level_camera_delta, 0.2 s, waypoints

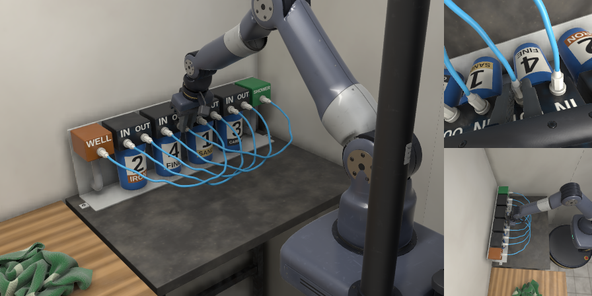R -126 584 1371, -26 91 33, -79 0 -61, 14. Base. Camera 1557, -2 43 90, 100 4 0

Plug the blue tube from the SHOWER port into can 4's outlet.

R490498512504500503486 B500500500
